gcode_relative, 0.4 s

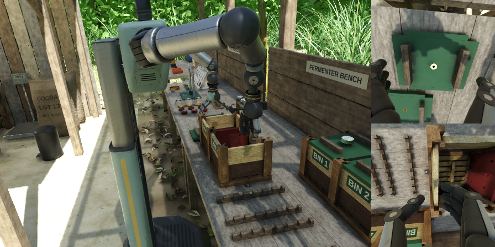R 432 -214 231, -2 6 -100, -15 99 7, 34, tips 0 -27 145, 23 25 147, 0 25 147, -23 25 147. L 395 531 67, 0 1 -100, 99 10 0, 126, tips 0 95 132, 23 -93 134, 0 -93 134, -23 -93 134. Base. Camera 152 -1165 690, 2 93 -38, 99 -6 -8

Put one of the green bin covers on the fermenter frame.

T1 G91 G1 X-2.7 Y-29.4 Z5.5 A-0.1 B-0.5 C15.3 S69.5
T1 M100 (thumb) 0.0 -13.8 0.1
T1 M100 (index) 0.0 14.0 0.1
T1 M100 (middle) 0.0 13.7 0.0
T1 M100 (ring) 0.0 14.0 0.1
T2 G91 G1 X0.0 Y0.4 Z-8.5 A-0.3 B-0.2 C-0.1 S126.1
